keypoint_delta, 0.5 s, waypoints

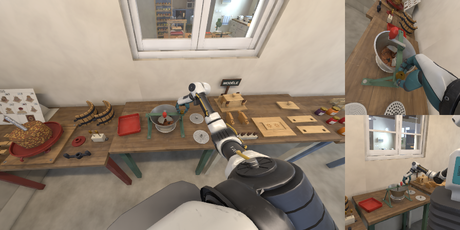R 69 575 577, 0 100 0, -96 0 28, 21, tips 15 29 124, 24 65 125, 7 65 125, -10 43 56, -22 42 51. Base. Head -29 47. Camera 760, 0 73 69, 100 0 0

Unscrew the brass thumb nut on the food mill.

R500501500483499524514499480t502520493i498490497m499489496r500501500l501500500 B500500500
